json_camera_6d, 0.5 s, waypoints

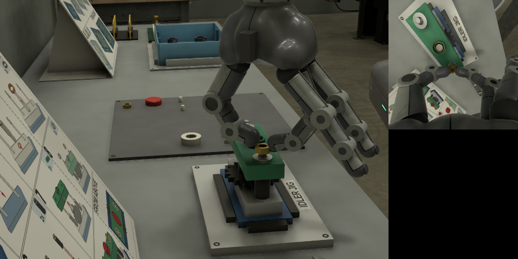R 87 20 677, 2 94 35, 88 15 -45, 10, tips 0 -20 158, 30 119 162, 0 14 160, -30 119 162. Camera 1231, -2 -94 -35
{"arm": {"position": [0.087, 0.020, 0.677], "rotation": [0.474, -0.318, 0.821, 0.880, 0.148, -0.451], "gripper": 0.010, "thumb": [0.000, -0.020, 0.158], "index": [0.030, 0.119, 0.162], "middle": [0.000, 0.014, 0.160], "ring": [-0.030, 0.119, 0.162]}}

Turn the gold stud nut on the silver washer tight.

{"arm": {"position": [0.086, 0.021, 0.677], "rotation": [0.998, -0.044, 0.044, 0.056, 0.349, -0.936], "gripper": 0.000, "thumb": [0.000, -0.014, 0.155], "index": [0.030, 0.104, 0.172], "middle": [0.000, 0.004, 0.155], "ring": [-0.030, 0.104, 0.172]}}
